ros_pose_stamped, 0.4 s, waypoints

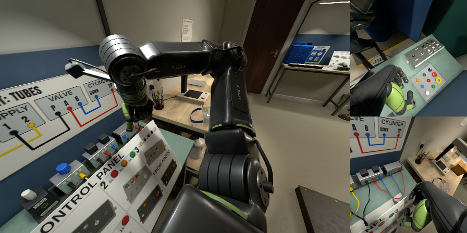R 341 -238 322, 0 25 -97, 56 -80 -20, 14, tips 17 27 106, 17 68 107, 6 43 74, -10 40 66, -21 39 60. L 399 299 352, 56 39 -73, 82 -14 56, 12, tips 18 -28 106, 17 -66 108, 7 -44 74, -10 -40 66, -21 -39 60. Base. Head -56 36. Camera 70 -73 575, 45 -67 -59, -83 -56 0
right_pose: {position: {x: 0.3411, y: -0.2377, z: 0.3219}, orientation: {x: -0.949, y: -0.290, z: -0.036, w: 0.118}}
right_gripper: {position: 0.0140}
right_thumb: {thumb_x: 0.0171, thumb_y: 0.0266, thumb_z: 0.1060}
right_index: {index_x: 0.0173, index_y: 0.0679, index_z: 0.1072}
right_middle: {middle_x: 0.0060, middle_y: 0.0433, middle_z: 0.0741}
right_ring: {ring_x: -0.0098, ring_y: 0.0398, ring_z: 0.0659}
right_little: {little_x: -0.0210, little_y: 0.0388, little_z: 0.0600}
left_pose: {position: {x: 0.3990, y: 0.2989, z: 0.3523}, orientation: {x: 0.660, y: 0.654, z: 0.363, w: 0.064}}
left_gripper: {position: 0.0118}
left_thumb: {thumb_x: 0.0176, thumb_y: -0.0282, thumb_z: 0.1063}
left_index: {index_x: 0.0174, index_y: -0.0661, index_z: 0.1076}
left_middle: {middle_x: 0.0065, middle_y: -0.0437, middle_z: 0.0737}
left_ring: {ring_x: -0.0099, ring_y: -0.0402, ring_z: 0.0658}
left_little: {little_x: -0.0214, little_y: -0.0387, little_z: 0.0596}
base: {forward: 0.0000, left: 0.0000, turn_left: 0.000}
head: {pan: -0.982, tilt: 0.634}

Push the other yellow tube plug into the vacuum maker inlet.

right_pose: {position: {x: 0.3412, y: -0.2368, z: 0.3221}, orientation: {x: -0.949, y: -0.289, z: -0.036, w: 0.118}}
right_gripper: {position: 0.0144}
right_thumb: {thumb_x: 0.0169, thumb_y: 0.0262, thumb_z: 0.1058}
right_index: {index_x: 0.0180, index_y: 0.0681, index_z: 0.1072}
right_middle: {middle_x: 0.0060, middle_y: 0.0434, middle_z: 0.0743}
right_ring: {ring_x: -0.0098, ring_y: 0.0399, ring_z: 0.0658}
right_little: {little_x: -0.0207, little_y: 0.0387, little_z: 0.0601}
left_pose: {position: {x: 0.3991, y: 0.2999, z: 0.3520}, orientation: {x: 0.660, y: 0.654, z: 0.363, w: 0.065}}
left_gripper: {position: 0.0119}
left_thumb: {thumb_x: 0.0176, thumb_y: -0.0281, thumb_z: 0.1063}
left_index: {index_x: 0.0171, index_y: -0.0666, index_z: 0.1075}
left_middle: {middle_x: 0.0065, middle_y: -0.0436, middle_z: 0.0730}
left_ring: {ring_x: -0.0099, ring_y: -0.0409, ring_z: 0.0654}
left_little: {little_x: -0.0212, little_y: -0.0387, little_z: 0.0597}
base: {forward: -0.0001, left: 0.0221, turn_left: -0.157}
head: {pan: -0.980, tilt: 0.634}
